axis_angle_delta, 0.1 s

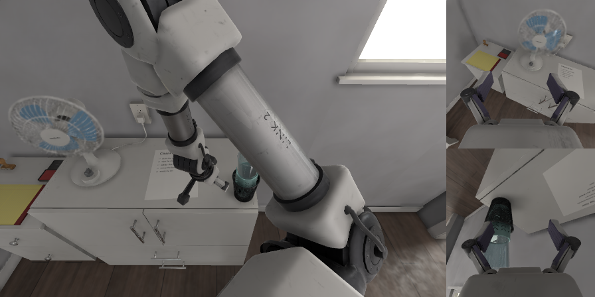R 404 -295 178, 13 -36 -92, 97 23 4, 96. L 608 229 414, 83 -38 -42, -38 -92 7, 96. Camera 113 -56 727, 49 -49 -73, -71 -71 0

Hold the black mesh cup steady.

right position: -0.1 -1.8 -1.0; rotation: -0.53 0.00 -0.85 10.7
left position: -0.1 0.0 0.0; rotation: 0.26 -0.96 0.13 0.1
